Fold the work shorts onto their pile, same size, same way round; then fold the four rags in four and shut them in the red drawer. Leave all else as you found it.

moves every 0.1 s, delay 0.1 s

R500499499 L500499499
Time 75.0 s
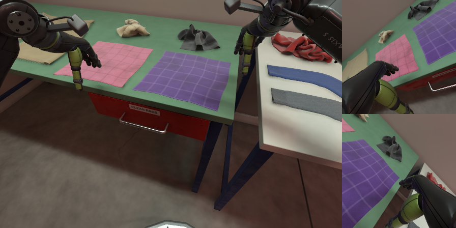C548 R554567368500600499511501599096t515488623i521606624m504606625r487607622l472604602e602546293 L440570353500600500489500401096t515512623i521394624m504394625r487393622l472396602e388569294 E506548

E510497
L501499499 E535488
E569477
E598468
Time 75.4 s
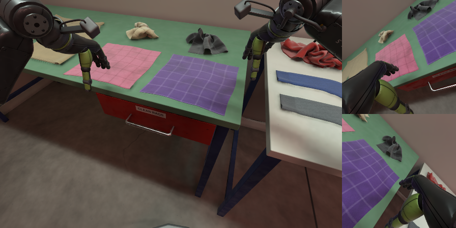C546 R570568359500600499523501597096t515488623i521606624m504606625r487607622l472604602e609547280 L455571359500600500476500403096t515512623i521394624m504394625r487393622l472396602e397569306 E513545

E613463
E610464
E588471
E554482
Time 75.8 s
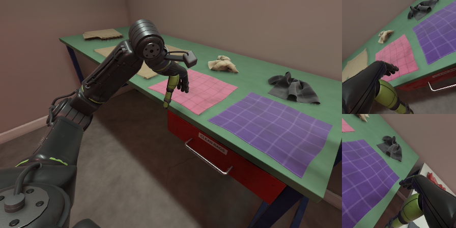C538 R617571318500600499561501579096t515488623i521606624m504606625r487607622l472604602e620549229 L511574364500600500439500421096t515512623i521394624m504394625r487393622l472396602e436572340 E537538

hold
hold
hold
hold
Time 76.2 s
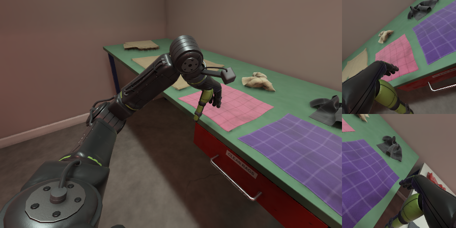C535 R627572301500600499571501571096t515488623i521606624m504606625r487607622l472604602e618550213 L529575361500600500429500430096t515512623i521394624m504394625r487393622l472396602e452573347 E545535

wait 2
L499498499
R500496498e500497500 L499496499e500497500
R500491498e500492500 L500491499e500492500
R500485499e500487500 L500486499e500487500
R500481499e500483501 L500481499e501483500
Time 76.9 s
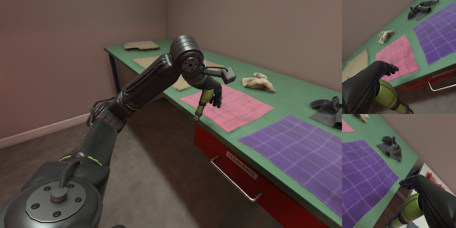C535 R627571301500600499571501571096t515488623i521606624m504606625r487607622l472604602e618550212 L529575361500600500429500430096t515512623i521394624m504394625r487393622l472396602e452573347 E545535

R500478499e500479501 L500477499e501480500
R500474499e500476501 L500473499e502476501
R499474499e500477501 L500474499e502477501
R499476499e500479501 L500476498e502479500
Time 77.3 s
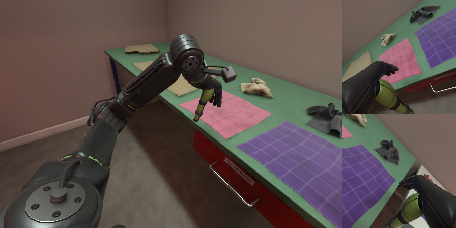C535 R627570301500600499571501571096t515488623i521606624m504606625r487607622l472604602e618548213 L529573361500600500429500430096t515512623i521394624m504394625r487393622l472396602e453571348 E545535

R500478499e500479500 L500477499e500479500
R500478499e500479500 L499478499e499479500
R500478498e500480500 L499478499e500480500
R500479498e500480500 L500479499e500480500
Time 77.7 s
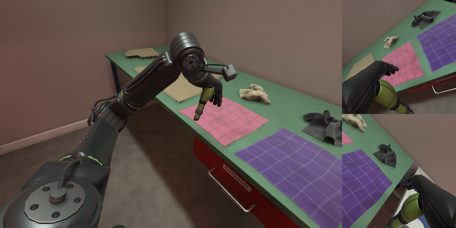C535 R627570301500600499571501571096t515488623i521606624m504606625r487607622l472604602e618548213 L529573361500600500429500430096t515512623i521394624m504394625r487393622l472396602e453571347 E545535

R500479499e500480500 L500478499e501480500
R500478499e500479501 L499477499e501479500
R499477499e500479501 L500477498e500479500
R499477499e500478500 L500478498e500478500
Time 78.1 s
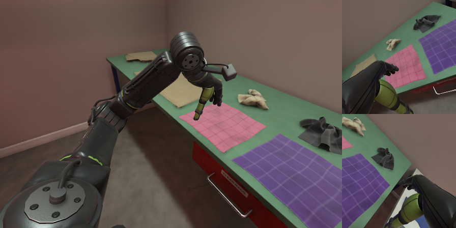C535 R627570301500600499571501571096t515488623i521606624m504606625r487607622l472604602e618548213 L529573361500600500429500430096t515512623i521394624m504394625r487393622l472396602e453571347 E545535

R499478499e500479500 L500478499e500479500
R500477498e500479500 L499477499e500479500
R500478498e500479500 L499478499e500479500
R500479499e500480500 L500478498e500480500
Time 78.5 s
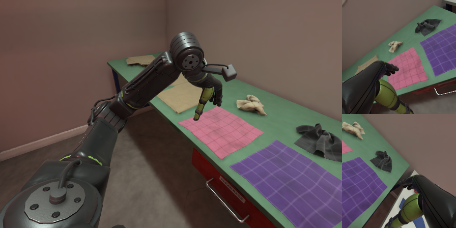C535 R627570301500600499571501571096t515488623i521606624m504606625r487607622l472604602e618548212 L529573361500600500429500430096t515512623i521394624m504394625r487393622l472396602e452571347 E545535

R500479499e500479501 L500478498e501479500
R499477499e500479501 L500478499e501479500
R499478498e500479500 L499479499e500479500
R499482498e500482500 L499481499e499481500
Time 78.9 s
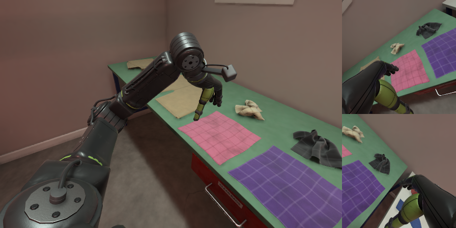C535 R627570301500600499571501571096t515488623i521606624m504606625r487607622l472604602e618550212 L529574361500600500429500430096t515512623i521394624m504394625r487393622l472396602e452572347 E545535

R500486498e500485500 L500485498e499484499
R500491499e500491500 L500491498e500490499
R500496499
hold
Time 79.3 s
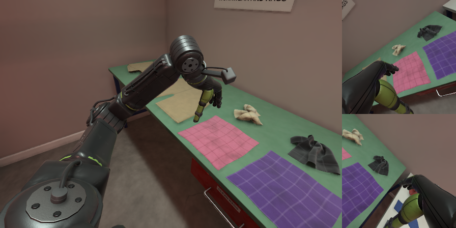C535 R627572301500600499571501571096t515488623i521606624m504606625r487607622l472604602e618551212 L529576361500600500429500430096t515512623i521394624m504394625r487393622l472396602e451574347 E545535

hold
hold
hold
hold
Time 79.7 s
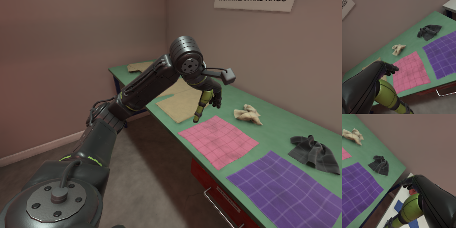C535 R627572300500600499571501571096t515488623i521606624m504606625r487607622l472604602e618551212 L529575361500600500429500430096t515512623i521394624m504394625r487393622l472396602e451573347 E545535

B501502500
B501506499
B502509499
B503512499
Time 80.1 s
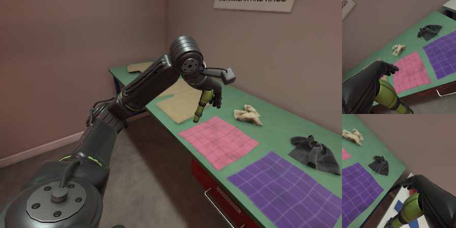C535 R627572301500600499571501571096t515488623i521606624m504606625r487607622l472604602e618551212 L529575361500600500429500430096t515512623i521394624m504394625r487393622l472396602e451573347 E545535

B504516499
B505520498
B505523497
B506526497
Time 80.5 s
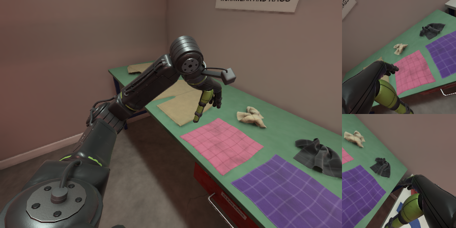C535 R627572301500600499571501571096t515488623i521606624m504606625r487607622l472604602e618551212 L529575361500600500429500430096t515512623i521394624m504394625r487393622l472396602e451573347 E545535

B507529497
B508532497
B508535496
B509538496
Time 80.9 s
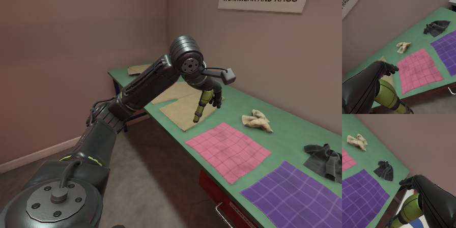C535 R627572301500600499571501571096t515488623i521606624m504606625r487607622l472604602e619551211 L529575361500600500429500430096t515512623i521394624m504394625r487393622l472396602e452573346 E545535

B510541496
B510543495
B511546495
B512549495
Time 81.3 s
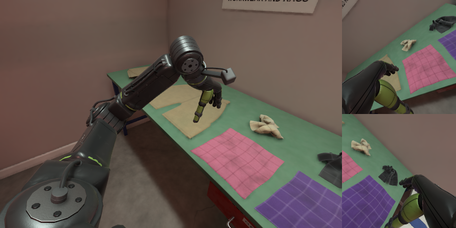C535 R627572301500600499571501571096t515488623i521606624m504606625r487607622l472604602e620551210 L529575361500600500429500430096t515512623i521394624m504394625r487393622l472396602e452573345 E545535

B512551495
L499499500 B512553494
B513555494
B514557494
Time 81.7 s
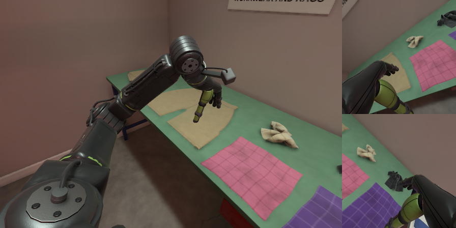C535 R627572301500600499571501571096t515488623i521606624m504606625r487607622l472604602e618550212 L529575361500600500429500430096t515512623i521394624m504394625r487393622l472396602e451573347 E545535

B514558494
B515560493
B515562493
B515563493
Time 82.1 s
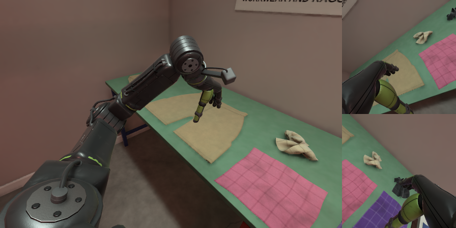C535 R627572301500600499571501571096t515488623i521606624m504606625r487607622l472604602e618551212 L529575361500600500429500430096t515512623i521394624m504394625r487393622l472396602e451573347 E545535

B516564493
B516565493
B516566493
B516566493
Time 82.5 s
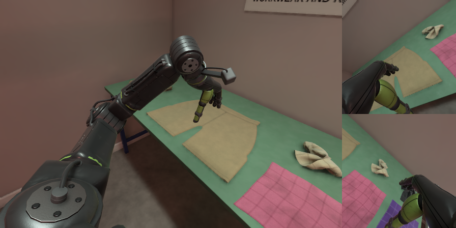C535 R627572301500600499571501571096t515488623i521606624m504606625r487607622l472604602e620550209 L529575361500600500429500430096t515512623i521394624m504394625r487393622l472396602e453573344 E545535

B516567493
B516567493
B516567493
B516567493
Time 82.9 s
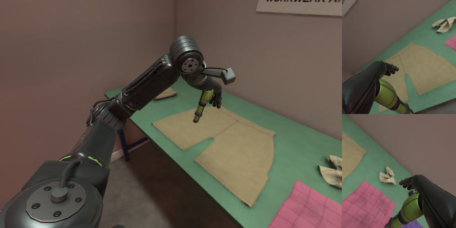C535 R627572300500600499571501571096t515488623i521606624m504606625r487607622l472604602e620550209 L529575361500600500429500430096t515512623i521394624m504394625r487393622l472396602e453573344 E545535

B516567493
B516566493
B516565493
B516564493
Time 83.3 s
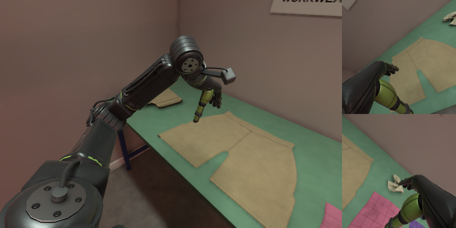C535 R627572300500600499571501571096t515488623i521606624m504606625r487607622l472604602e620550209 L529575361500600500429500430096t515512623i521394624m504394625r487393622l472396602e453573344 E545535

B515563493
B515562493
B515561493
B514560494
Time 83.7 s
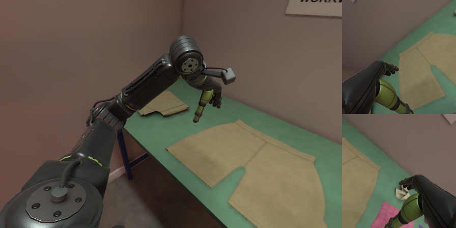C535 R627572300500600499571501571096t515488623i521606624m504606625r487607622l472604602e620550209 L529575361500600500429500430096t515512623i521394624m504394625r487393622l472396602e453573344 E545535

B514558494
B513556494
B513554494
B512551495
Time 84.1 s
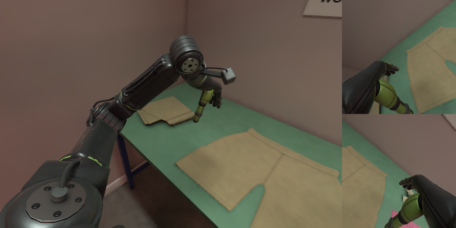C535 R627572300500600499571501571096t515488623i521606624m504606625r487607622l472604602e620550209 L529575361500600500429500430096t515512623i521394624m504394625r487393622l472396602e453573344 E545535

B512549495
B511547495
B511545495
B510542495
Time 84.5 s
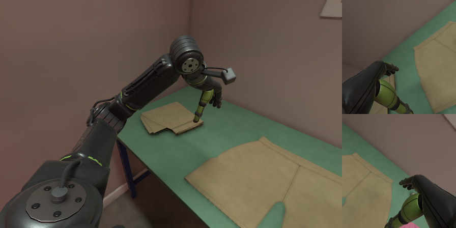C535 R627572300500600499571501571096t515488623i521606624m504606625r487607622l472604602e620550210 L529575361500600500429500430096t515512623i521394624m504394625r487393622l472396602e453573344 E545535

B509539496
B509536496
B508533496
B507530497
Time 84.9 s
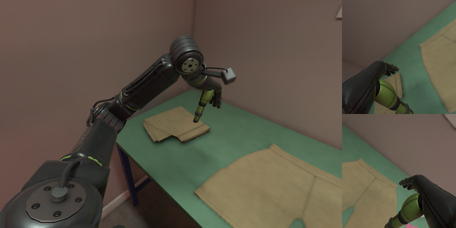C535 R627572300500600499571501571096t515488623i521606624m504606625r487607622l472604602e619550211 L529575361500600500429500430096t515512623i521394624m504394625r487393622l472396602e452573347 E545535

B506527497
B506524497
B505520498
B504517499
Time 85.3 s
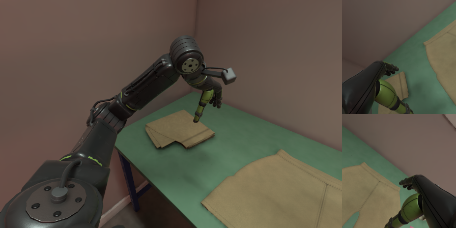C535 R627572300500600499571501571096t515488623i521606624m504606625r487607622l472604602e619550211 L529575361500600500429500430096t515512623i521394624m504394625r487393622l472396602e452573346 E545535

B503514499
B503510498
B502507499
hold
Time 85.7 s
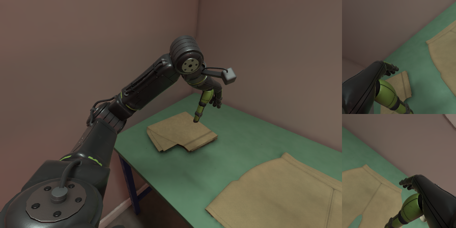C535 R627572300500600499571501571096t515488623i521606624m504606625r487607622l472604602e619550211 L529575361500600500429500430096t515512623i521394624m504394625r487393622l472396602e452573346 E545535

hold
hold
hold
hold
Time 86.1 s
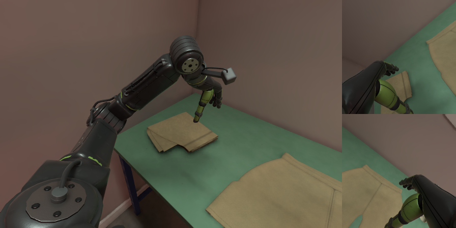C535 R627572300500600499571501571096t515488623i521606624m504606625r487607622l472604602e618550212 L529575361500600500429500430096t515512623i521394624m504394625r487393622l472396602e451573347 E545535

hold
E496501
E478506
E448514
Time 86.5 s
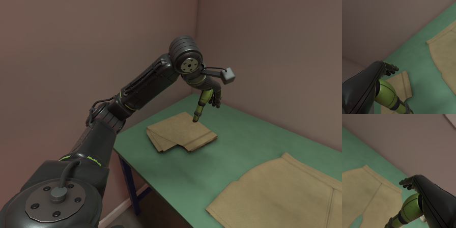C535 R627572302500600499570501571096t515488623i521606624m504606625r487607622l472604602e618550213 L528575361500600500429500429096t515512623i521394624m504394625r487393622l472396602e450573346 E545535

E416523
E394529
E390530
E405526
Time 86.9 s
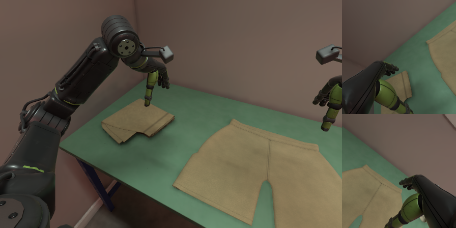C541 R593570342500600499541501591096t515488623i521606624m504606625r487607622l472604602e616548256 L480573364500600500458500409096t515512623i521394624m504394625r487393622l472396602e412571323 E524541

E437517
hold
hold
hold
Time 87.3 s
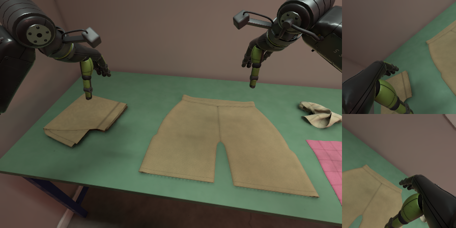C545 R559568364500600499514501599096t515488623i521606624m504606625r487607622l472604602e605547288 L444572354500600500485500401096t515512623i521394624m504394625r487393622l472396602e390570296 E508545

hold
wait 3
E495514
E486540
E476569
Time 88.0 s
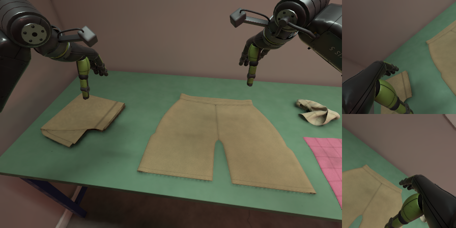C546 R558568365500600499514501599096t515488623i521606624m504606625r487607622l472604602e604547289 L443571354500600500486500401096t515512623i521394624m504394625r487393622l472396602e390569296 E508546

E471584
E474578
E483552
hold
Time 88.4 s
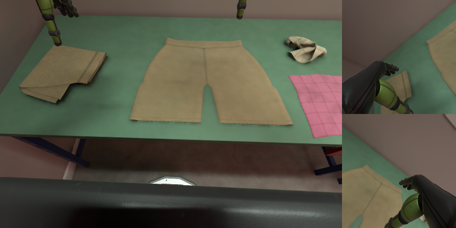C564 R543563375500600499503501600096t515488623i521606624m504606625r487607622l472604602e597541305 L430566352500600500496500400096t515512623i521394624m504394625r487393622l472396602e383564288 E502564

hold
hold
hold
hold
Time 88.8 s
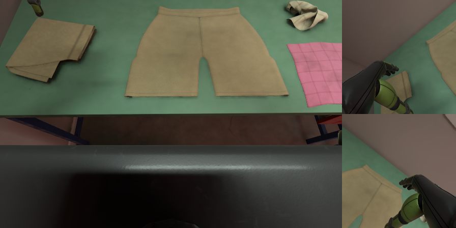C569 R539561378500600499500501600096t515488623i521606624m504606625r487607622l472604602e595540309 L427565351500600500499500400096t515512623i521394624m504394625r487393622l472396602e382563286 E500569

hold
B500500499
B503496492
B507489479
B512482464
B517476451
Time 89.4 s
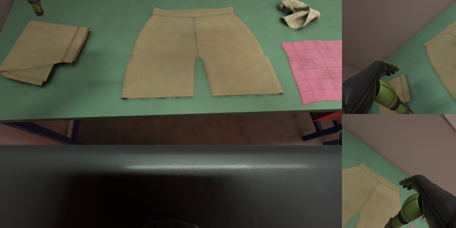C569 R540561379501600499500501600096t515488623i521606624m504606625r487607622l472604602e595540311 L428565352501600500499500400096t515512623i521394624m504394625r487393622l472396602e382563285 E500569

B520470440
B522466433
B523464430
B522465430
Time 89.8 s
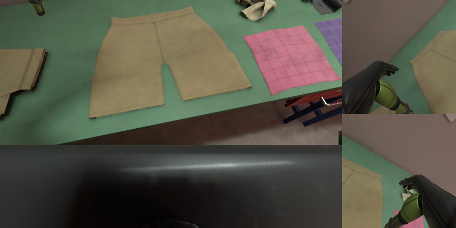C569 R539562378500600499500501600096t515488623i521606624m504606625r487607622l472604602e596540309 L427565351500600500499500400096t515512623i521394624m504394625r487393622l472396602e382563286 E500569

B521466433
B519470439
B516475450
B512481462
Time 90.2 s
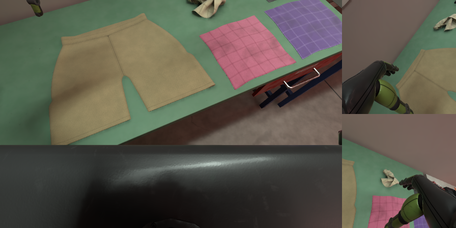C569 R539562378500600499500501600096t515488623i521606624m504606625r487607622l472604602e594540308 L427565351500600500499500400096t515512623i521394624m504394625r487393622l472396602e381563286 E500569

B508488477
B503496491
hold
hold
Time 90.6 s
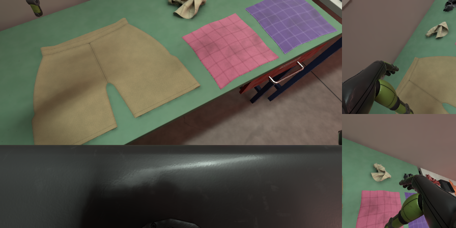C569 R538561378500600499500501600096t515488623i521606624m504606625r487607622l472604602e594540309 L426565351500600500499500400096t515512623i521394624m504394625r487393622l472396602e381563286 E500569

hold
hold
hold
hold
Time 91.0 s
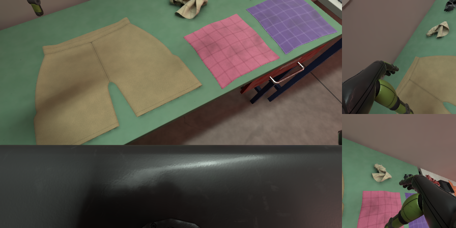C569 R539561378500600499500501600096t515488623i521606624m504606625r487607622l472604602e595540309 L427565352500600500499500400096t515512623i521394624m504394625r487393622l472396602e382563287 E500569

hold
hold
R500500498 L500500498
R501505499e499506501 L501505499e501506501
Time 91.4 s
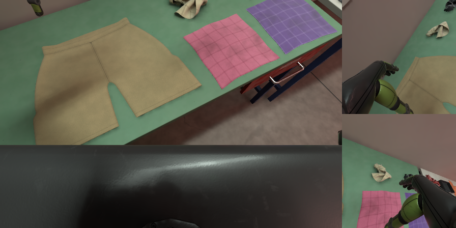C569 R539562378500600499500501600096t515488623i521606624m504606625r487607622l472604602e595540309 L427565351500600500499500400096t515512623i521394624m504394625r487393622l472396602e382563286 E500569

R501513500e499514501 L501513500e501514501
R501519499e499519501 L501519499e501519501
R501519499e499520501 L501518499e501520501
R501513498e499517501 L501513498e501517502
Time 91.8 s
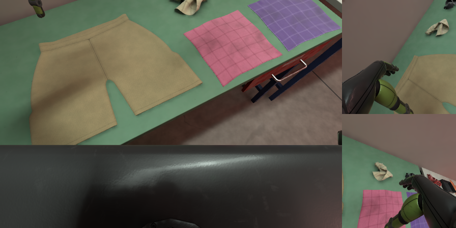C569 R539563378501600499500501600096t515488623i521606624m504606625r487607622l472604602e595540309 L427566351500600500499500400096t515512623i521394624m504394625r487393622l472396602e382562286 E500569

R500505499
R500500499 L500500499
hold
hold
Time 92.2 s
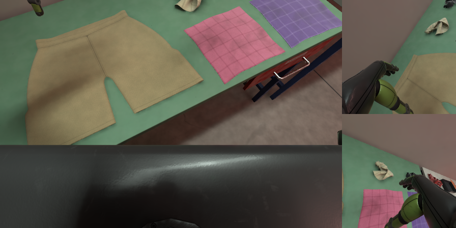C569 R539562378500600499500501600096t515488623i521606624m504606625r487607622l472604602e595541310 L427565352500600500499500400096t515512623i521394624m504394625r487393622l472396602e382563287 E500569

hold
hold
R500500498500500501500
R497502498499500502500
R494505497498499505500
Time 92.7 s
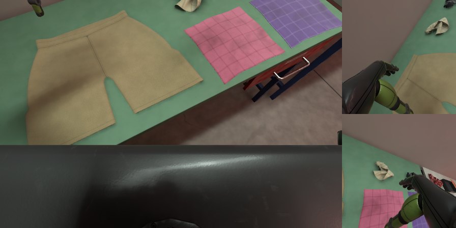C569 R539562378500600499500501600096t515488623i521606624m504606625r487607622l472604602e595541310 L427565352500600500499500400096t515512623i521394624m504394625r487393622l472396602e382563287 E500569

R489508496497499508500 L501499499
R485510495495499510500e500506500
R481512493494498512500e500506500
R478513491493499515500e499510501
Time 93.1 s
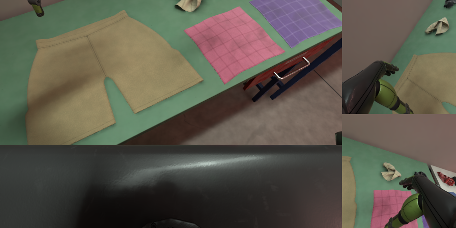C569 R532566376487599493498507600096t515488623i521606624m504606625r487607622l472604602e595543310 L427565352500600500499500400096t515512623i521394624m504394625r487393622l472396602e382563287 E500569

R475514489491499518500e499514501
R472512488490500521500e500514500
R470511487488501523500e499518500
R468509485485502525500e499520499
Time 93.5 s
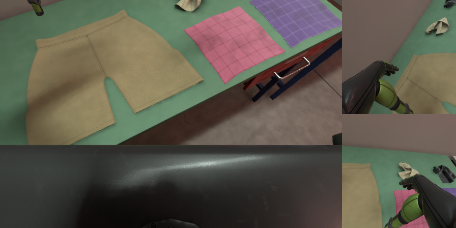C569 R519572371460589479494520598096t515488623i521606624m504606625r487607622l472604602e595548310 L427565352500600500499500400096t515512623i521394624m504394625r487393622l472396602e382563287 E500569

R467506485483503528500e499519499
R468501485481505530500e501519497
R471497487479507531500e500524496
R474492490476509532500e500524495
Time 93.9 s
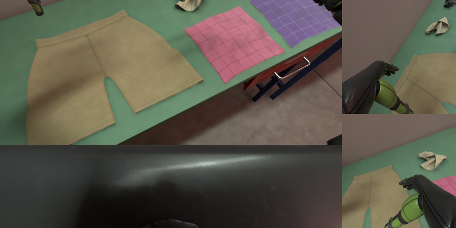C569 R503573364427557462486542590096t515488623i521606624m504606625r487607622l472604602e595556309 L427565352500600500499500400096t515512623i521394624m504394625r487393622l472396602e382563287 E500569

R478489494473511534500e500525494
R482484500470513536500e499526493
R487478507467515538500e497527493
R492472515466516540500e495527493
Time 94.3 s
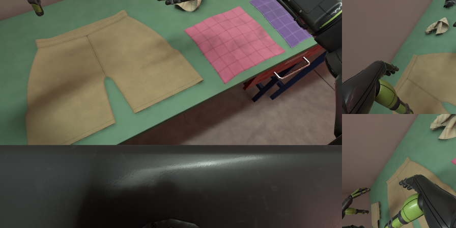C569 R492563365405486471469569566096t515488623i521606624m504606625r487607622l472604602e595570306 L427565352500600500499500400096t515512623i521394624m504394625r487393622l472396602e382563287 E500569

R497470521466517539500e493523495
R502468524467517538500e492519496
R507470525469516537500e490517498
R511475526469515536500e488517499
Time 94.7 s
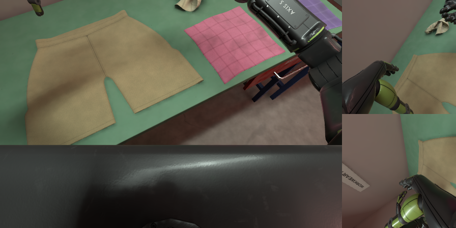C569 R493548377428432515442570541096t515488623i521606624m504606625r487607622l472604602e592578304 L427565352500600500499500400096t515512623i521394624m504394625r487393622l472396602e382563287 E500569

R516483527467515535500e487516499
R520493527466514536500
R523504525465514536500
R524516521463513536500
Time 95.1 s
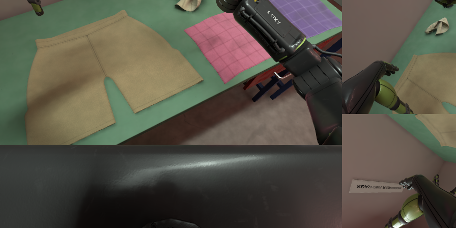C569 R501544390471425559419552526096t515488623i521606624m504606625r487607622l472604602e588583303 L427565352500600500499500400096t515512623i521394624m504394625r487393622l472396602e382563287 E500569

R523527516462513535500
R521538511462513534500
R518546505462513533500
R515553498461513530500e486515495
